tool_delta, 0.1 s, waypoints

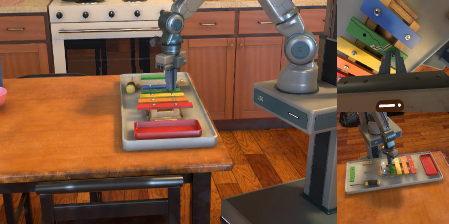R 6 549 1678, 0 100 0, 67 0 74, 10. Camera 630, 0 36 93, 100 1 0

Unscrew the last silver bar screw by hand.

R502501501500500463490
